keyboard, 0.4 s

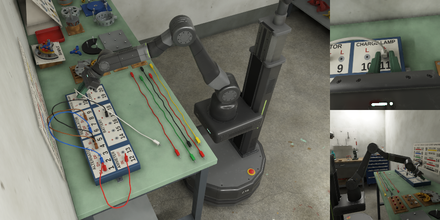R -423 1085 1098, -65 70 -30, -41 0 91, 19. Base. Camera 1146, -1 74 67, 100 1 0

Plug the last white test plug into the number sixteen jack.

> d16 r21 w7
